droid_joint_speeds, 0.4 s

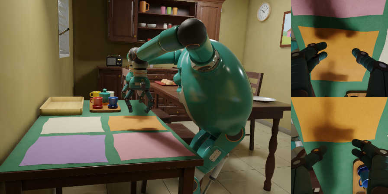R joints 109 19 -70 94 84 -95 85, 393 115 871, 2 -1 -100, 98 21 2, 52, tips 0 -35 146, 12 34 146, -12 34 147. L joints 99 101 -81 137 -86 74 70, 354 307 867, 0 0 -100, 98 20 0, 53, tips 0 36 145, 12 -34 147, -12 -34 147. Torso joints 405. Base. Camera 302 1339 1105, 2 -98 -17, -100 -3 4

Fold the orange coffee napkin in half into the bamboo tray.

[-0.03, -0.01, -0.02, -0.01, -0.03, 0.02, -0.01, 0.58, 0.000, 0.000, 0.000, 0.000, 0.000, 0.000, 0.000, 0.000, 0.000, -0.03, -0.01, -0.01, 0.00, -0.03, -0.02, 0.01, 0.58, 0.000, 0.000, 0.000, 0.000, 0.000, 0.000, 0.000, 0.000, 0.000, 0.000, 0.000, 0.000, 0.000]
